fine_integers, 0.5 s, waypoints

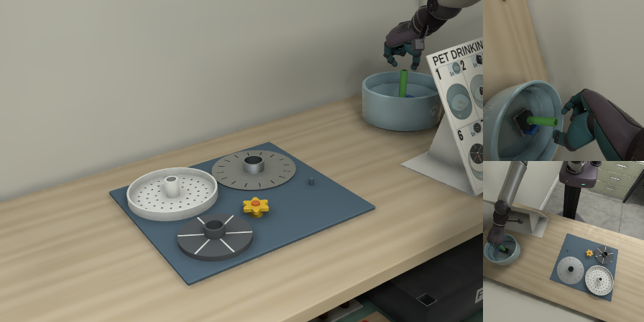R 719 -363 151, 15 -48 -86, 96 27 2, 21, tips 15 22 124, 15 72 125, 6 44 72, -10 40 65, -22 40 58. Base. Camera -167 859 636, 71 -54 -45, -63 -78 -5
71932,-36292,15083,16209,21315,-4220,2118,1509,2177,12424,1528,7214,12550,610,4376,7166,-987,4044,6478,-2185,3956,5813,0,0,0

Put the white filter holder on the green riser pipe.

71978,-36270,16482,16203,21319,-4220,2135,1520,2139,12448,1532,7218,12570,609,4376,7407,-990,4047,6504,-2127,3914,5933,-3,-19,1
